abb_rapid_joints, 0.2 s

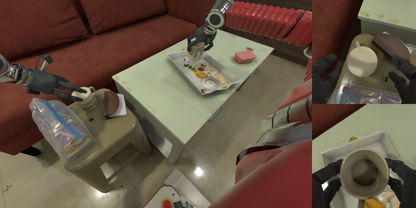R joints -49 87 78 98 64 -65 140, 592 -684 574, 43 -35 -83, -64 -77 0, 71, tips 19 -43 147, 18 44 147, -18 46 147, -18 -43 147. L joints 100 12 -57 67 74 -77 60, 763 -42 550, 14 -53 -84, -97 -25 0, 103, tips 19 60 146, 18 -60 147, -18 -59 147, -18 60 147. Torso joints 30. Camera 253 -51 927, 45 -42 -79, -68 -73 0
T_ROB_R: MoveAbsJ [-48.9,86.8,78.0,97.8,64.2,-64.7,140.2], vmax, fine, tool0;
T_ROB_R: g_MoveTo 71.4;
T_ROB_R: Set_thumb [18.6,-43.4,146.5];
T_ROB_R: Set_index [18.4,44.0,146.5];
T_ROB_R: Set_middle [-18.4,45.7,146.6];
T_ROB_R: Set_ring [-18.4,-42.8,146.5];
T_ROB_L: MoveAbsJ [99.6,11.5,-56.5,67.2,74.5,-77.3,59.6], vmax, fine, tool0;
T_ROB_L: g_MoveTo 103.5;
T_ROB_L: Set_thumb [18.8,59.8,146.4];
T_ROB_L: Set_index [18.4,-59.6,146.5];
T_ROB_L: Set_middle [-18.4,-59.3,146.7];
T_ROB_L: Set_ring [-18.4,59.8,146.7];
Set_torso [30.2];

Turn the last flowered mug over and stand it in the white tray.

T_ROB_R: MoveAbsJ [-50.0,87.7,75.4,96.2,64.3,-61.6,141.1], vmax, fine, tool0;
T_ROB_R: g_MoveTo 56.9;
T_ROB_R: Set_thumb [18.4,-26.3,144.3];
T_ROB_R: Set_index [18.4,17.2,142.5];
T_ROB_R: Set_middle [-18.4,19.6,143.5];
T_ROB_R: Set_ring [-18.4,-16.0,142.3];
T_ROB_L: MoveAbsJ [98.1,8.8,-57.3,62.5,73.1,-74.4,57.0], vmax, fine, tool0;
T_ROB_L: g_MoveTo 93.2;
T_ROB_L: Set_thumb [18.0,54.4,146.4];
T_ROB_L: Set_index [18.4,-54.9,146.5];
T_ROB_L: Set_middle [-18.4,-54.6,146.7];
T_ROB_L: Set_ring [-18.4,55.0,146.7];
